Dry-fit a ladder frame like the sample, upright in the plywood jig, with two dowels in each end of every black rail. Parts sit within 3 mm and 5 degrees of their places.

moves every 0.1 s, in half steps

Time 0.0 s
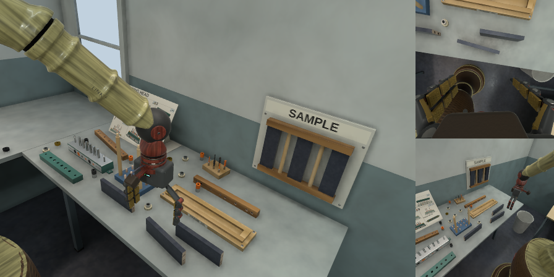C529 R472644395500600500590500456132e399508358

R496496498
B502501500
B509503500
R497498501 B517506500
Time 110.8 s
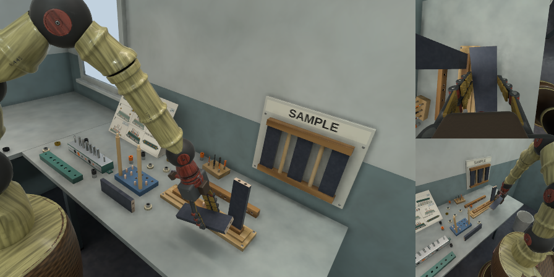C529 R511666423539592511456529415061e426521397

R500452518502484479500
R504476511500490487500
R502478510500490487500
R497472510500490487500
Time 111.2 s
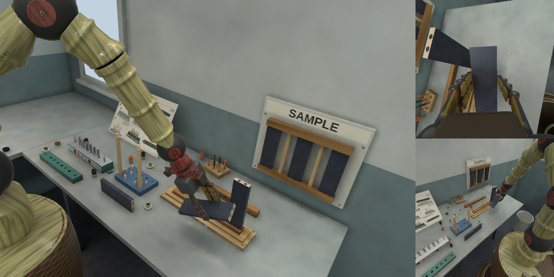C529 R512661425547587514466533412061e419517396

R493470510500490487500
R495472511500490487500
R498474514499490484500
R498468532498480472500
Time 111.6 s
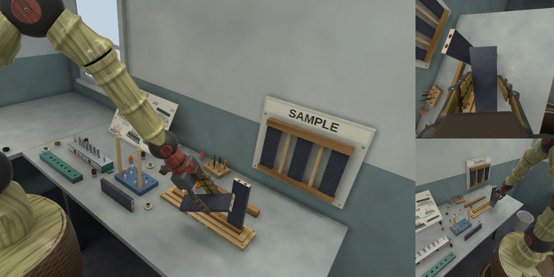C529 R511657428553583518475535410061e413516395

R495458556496470458500
R494458568495464446500
R495466571495462442500
R495480564494464439500
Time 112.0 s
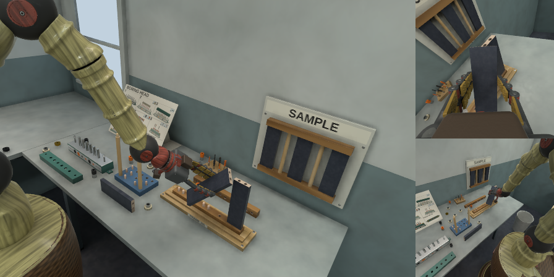C529 R511649442575558531514533406061e409518398

R499490557495464437500
R497502547497458441500
R495508538499452446500
R492514530501448452500
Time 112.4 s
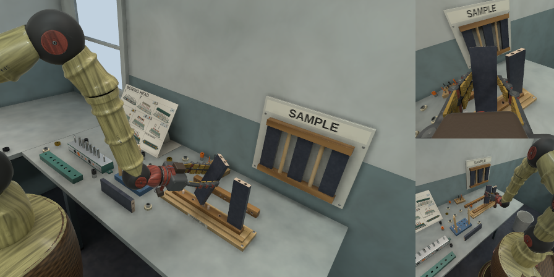C529 R511650451580527554551517416061e419531401

R492518525504446455500
R491522518506452461500
R493522510508462466500
R494520504508474475500
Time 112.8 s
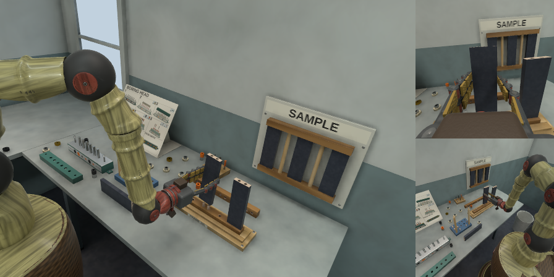C529 R510655455564505576576503436061e436548396

R493518501506486483500
R494510499
Re581500517
Re575490514
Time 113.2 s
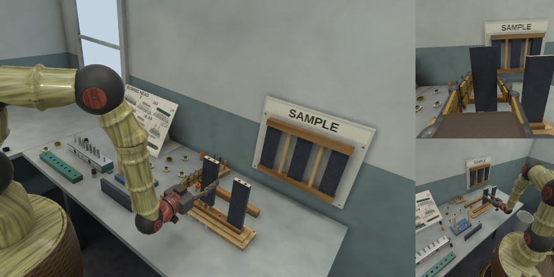C529 R509657455562500579579500438061e440555395

Re575490514
R499496497501498498500
Re575488514
Re574488518
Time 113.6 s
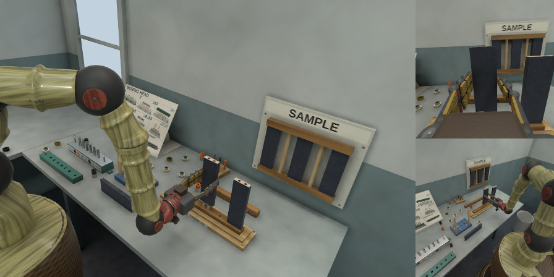C529 R510657455561500579579500439061e441556394

hold
Re571484519
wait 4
R496496498
hold
hold
hold
R496498498
R496502498
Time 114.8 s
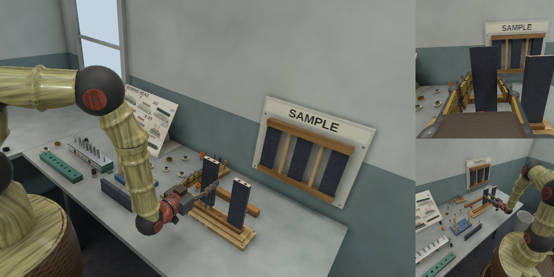C529 R509657455561500579579500439061e441556394

R496506498
R496508498
R496508500
R496506500
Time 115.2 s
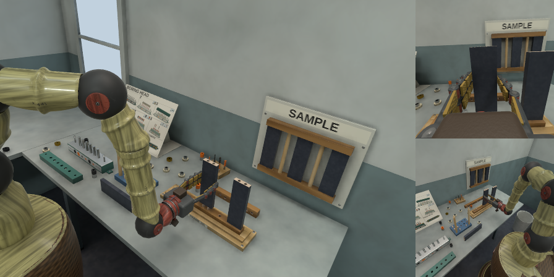C529 R509660455561500579579500439061e442558395

R498504499
R498504499
R498506499
R496508498
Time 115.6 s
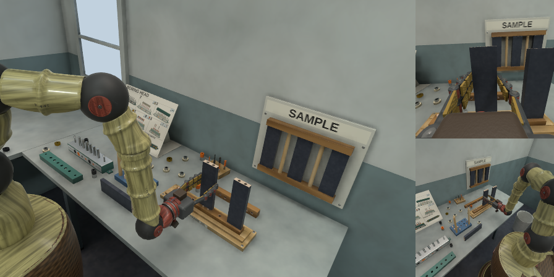C529 R509661455561500579579500439061e443560395

R496508498
R496506498
R498502499
R498500499
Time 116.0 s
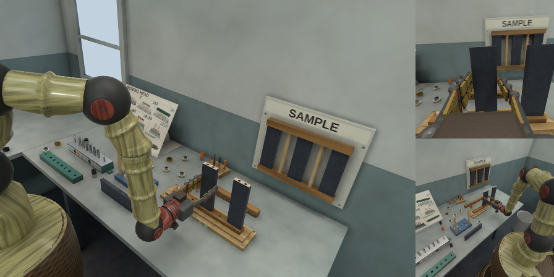C529 R509663455561500579579500439061e444561395

hold
hold
R498498499498500499510
R498498499498500499509
hold
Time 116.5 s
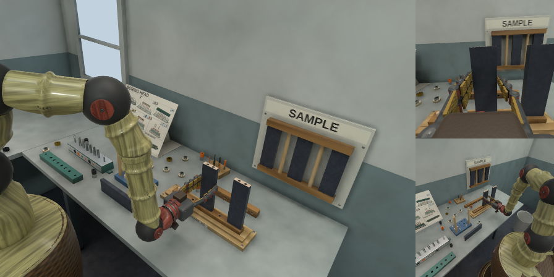C529 R509663455561500579579500439061e444561395

R496498498
hold
hold
hold
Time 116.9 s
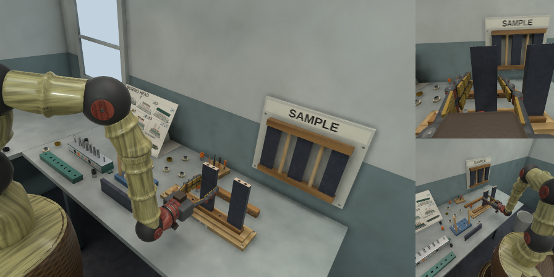C529 R509664455561500579579500439071e444561395

hold
hold
hold
R479496474
R463496453499504502500
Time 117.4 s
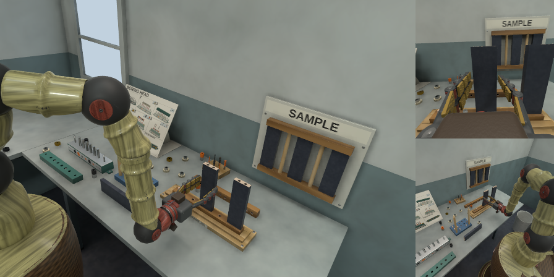C529 R507664452561500579579499439071e444561394

R463496453491514514500
R477496473483526525500
R489496490479540534500
R491502496479552539500
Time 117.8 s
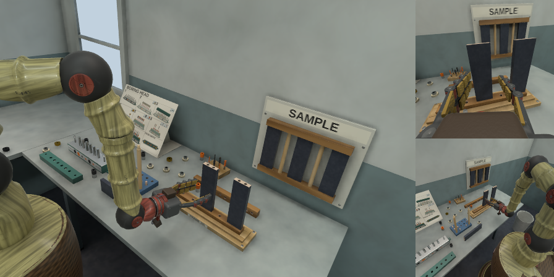C529 R503664446574521563564505423071e434549395

R488502497481552544500
R482502496483546549500
R473500496481532558500
R461502499479518566500
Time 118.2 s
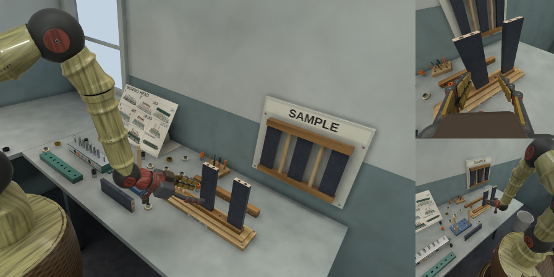C529 R499666446575555537538511408071e418531404

R445502500479508570500
R428504503478506569500
R405504508474502567500
R387504514472496567500
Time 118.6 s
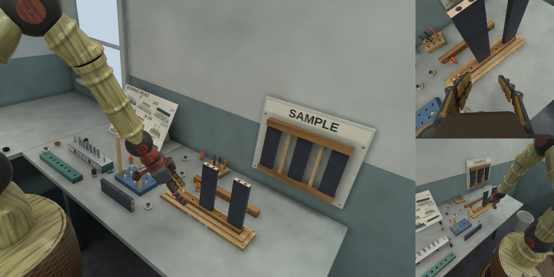C529 R484667447541588523530511405071e409518403

R383502517467490564500
R388498519464488560500
R396492527474500558500
R402488533486520557500
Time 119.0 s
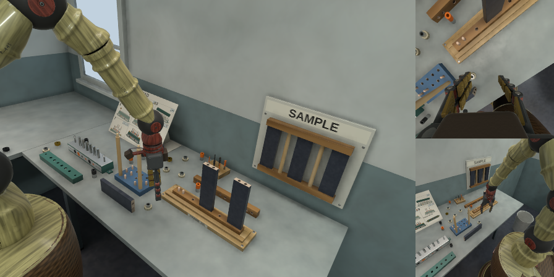C529 R462668451501600504529504404071e409515409

R409486536497536556500
R414486541504544555500
R414492545509548555500
R411500546511548556500
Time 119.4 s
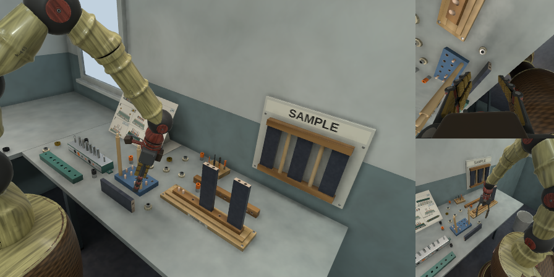C529 R444666460466593511495510401071e414518413

R407512546511548556500
R406522543511548554500
R414532536512548553500
R431536529511546550500
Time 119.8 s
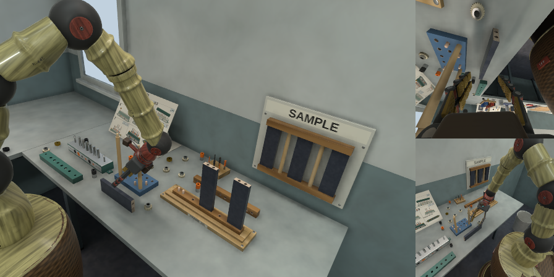C529 R426672468442575532460508409071e424526417

R454536518510540545500
R474530512508532535500
R488522506506522525500
R493514501504514515500
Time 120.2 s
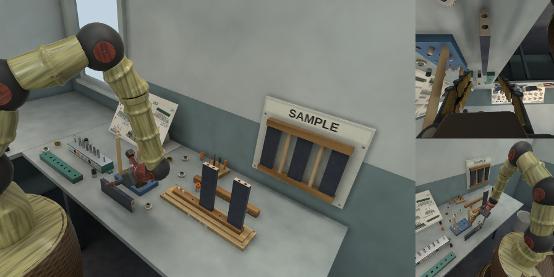C529 R422678470434559547442500419071e435538418

R496508500
hold
hold
hold
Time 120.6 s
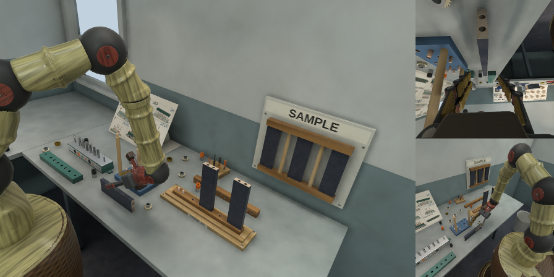C529 R421679470435558549440500420071e437540418

hold
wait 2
R496522498
R496548498
R496564498
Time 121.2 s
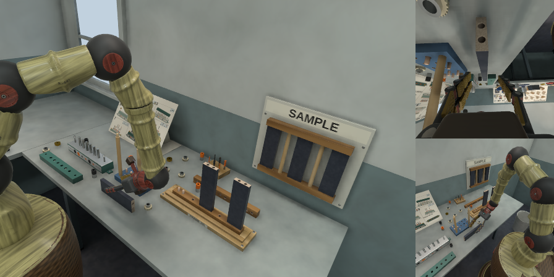C529 R421686470434558549440500420071e439544420

R500560500
R498548499
R496530498
R496514498
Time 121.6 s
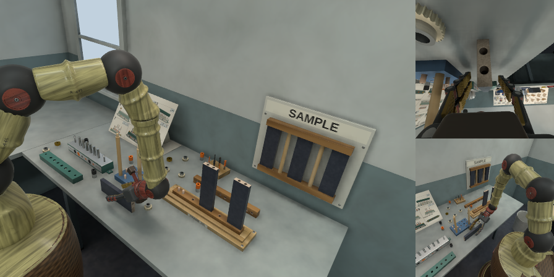C529 R421695470434558549440500420071e444553423

hold
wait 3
R498496499500500500460
R498496499500500500460
R498498499500500500460
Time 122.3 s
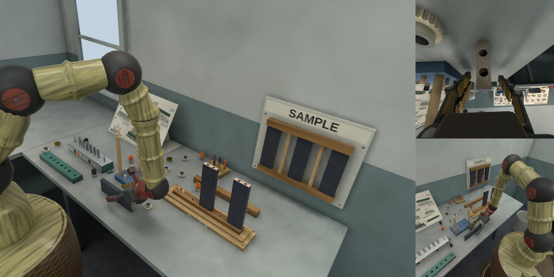C529 R421695470434558549440500420071e444553423

hold
hold
R496496498501500498460
R496496498501500498460
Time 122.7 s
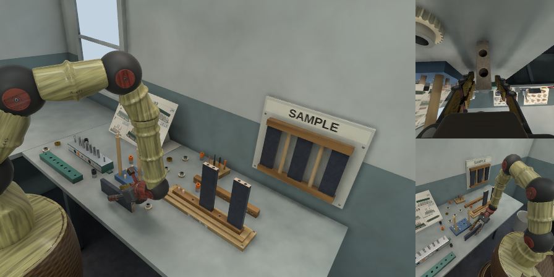C529 R421695470435558549440500420049e444553423

R498496499500500500460
R498498499500500500460
R498498499500500500464
hold
